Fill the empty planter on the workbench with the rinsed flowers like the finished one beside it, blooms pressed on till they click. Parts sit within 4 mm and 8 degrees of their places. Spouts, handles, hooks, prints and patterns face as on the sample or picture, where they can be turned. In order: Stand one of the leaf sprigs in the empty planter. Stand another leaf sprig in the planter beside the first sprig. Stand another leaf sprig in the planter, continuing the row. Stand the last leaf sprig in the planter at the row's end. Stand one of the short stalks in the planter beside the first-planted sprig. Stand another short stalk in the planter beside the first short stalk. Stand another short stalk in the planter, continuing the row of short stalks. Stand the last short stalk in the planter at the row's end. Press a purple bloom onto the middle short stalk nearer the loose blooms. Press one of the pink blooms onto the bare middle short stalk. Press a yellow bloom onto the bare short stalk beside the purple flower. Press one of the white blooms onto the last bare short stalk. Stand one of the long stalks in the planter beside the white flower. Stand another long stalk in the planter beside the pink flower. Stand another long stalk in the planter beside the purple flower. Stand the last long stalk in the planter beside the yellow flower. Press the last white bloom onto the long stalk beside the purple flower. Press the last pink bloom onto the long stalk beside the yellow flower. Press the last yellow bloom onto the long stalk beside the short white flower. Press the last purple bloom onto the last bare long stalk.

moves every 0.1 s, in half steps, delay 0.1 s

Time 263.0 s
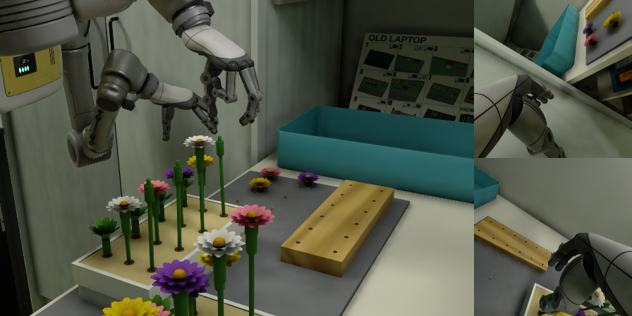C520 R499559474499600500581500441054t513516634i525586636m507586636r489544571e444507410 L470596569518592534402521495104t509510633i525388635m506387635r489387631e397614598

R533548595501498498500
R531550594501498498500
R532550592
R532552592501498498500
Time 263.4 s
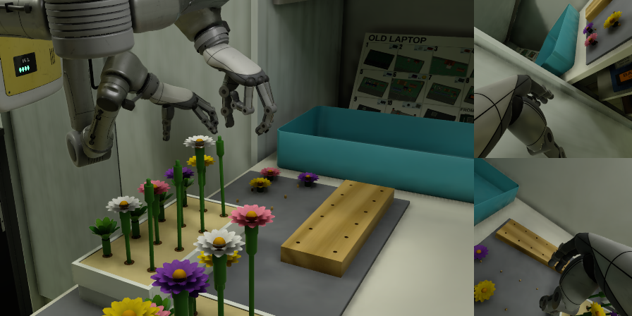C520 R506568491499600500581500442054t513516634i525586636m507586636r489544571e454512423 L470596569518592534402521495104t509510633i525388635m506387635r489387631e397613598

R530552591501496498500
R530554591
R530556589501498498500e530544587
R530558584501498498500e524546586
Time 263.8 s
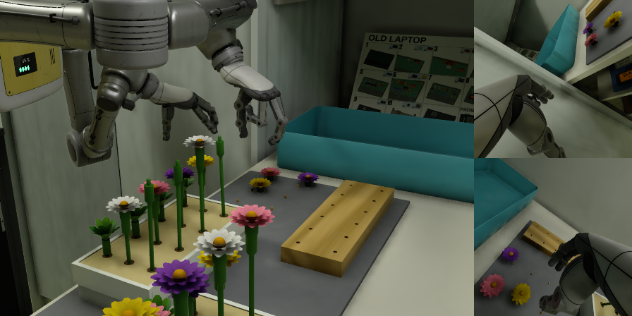C520 R512580510500600500582500443054t513516634i525586636m507586636r489544571e463518441 L470596569518592534402521495104t509510633i525388635m506387635r489387631e397613598

R526556573e517542575
R521550562501498498500e511536565
R514542542
R509532525501498498500
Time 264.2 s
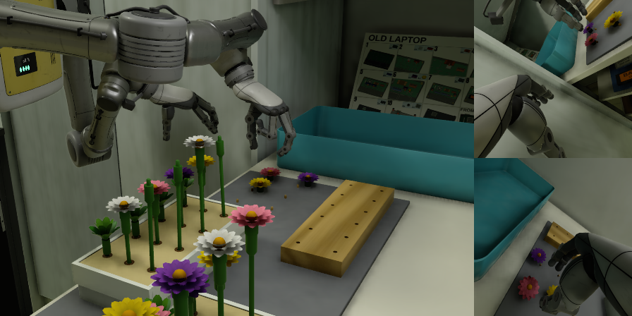C520 R518591525499600500583500444054t513516634i525586636m507586636r489544571e467527457 L470596569518592534402521495104t509510633i525388635m506387635r489387631e397613598

R503522511
R503510504
hold
R498500499
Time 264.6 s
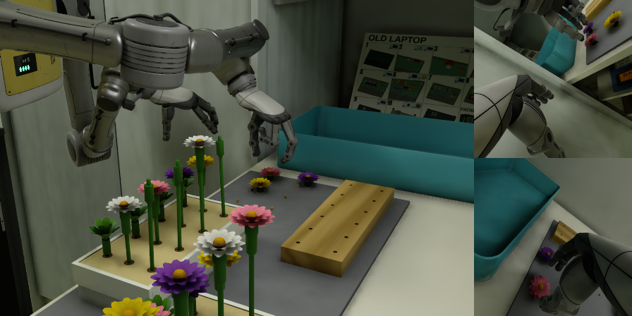C520 R519595528500600500583500445054t513516634i525586636m507586636r489544571e467530461 L470596569518592534402521495104t509510633i525388635m506387635r489387631e397613598

hold
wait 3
R496496498
hold
R496498498
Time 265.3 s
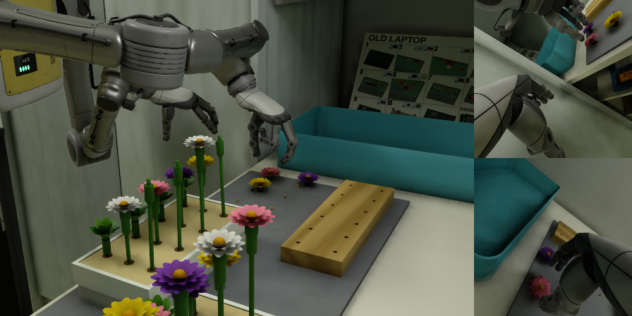C520 R519595528500600500583500445054t513516634i525586636m507586636r489544571e467530461 L470596569518592534402521495104t509510633i525388635m506387635r489387631e397613598

hold
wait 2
R498510499
R498522499
R496530500
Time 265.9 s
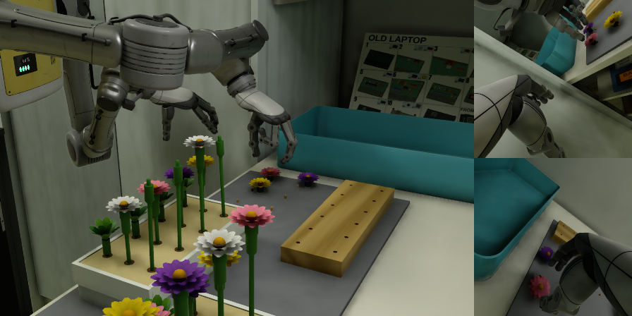C520 R519597527500600500583500445054t513516634i525586636m507586636r489544571e467531461 L470596569518592534402521495104t509510633i525388635m506387635r489387631e397613598

R496532500
R498526499
R498518499
R498508499
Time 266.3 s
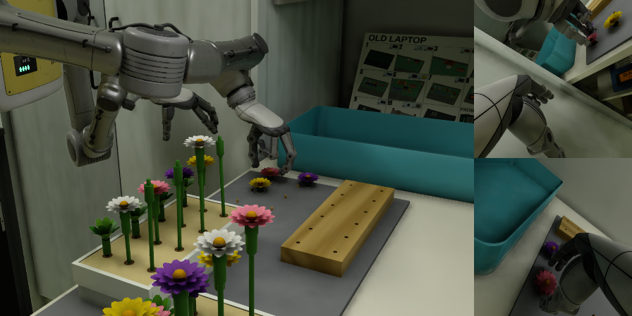C520 R519603527500600500583500445054t513516634i525586636m507586636r489544571e467533462 L470596569518592534402521495104t509510633i525388635m506387635r489387631e397613598

hold
hold
Rt500502500i500498500m500498500
Rt501506500i500495500m500495500
Ri500495500m500495500
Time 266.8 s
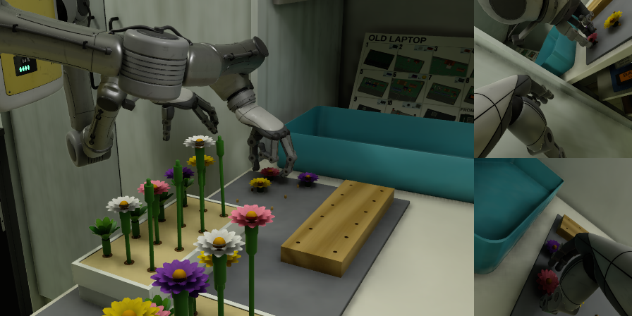C520 R519604527500600500583500445053t513516634i525585636m507585636r489544571e467534462 L470596569518592534402521495104t509510633i525388635m506387635r489387631e397613598

Rt501505500i500494500m500495500
Rt501504500i500493500m500495500
Rt501504500i500493500m500495500
Rt501504500i500493500m500495500
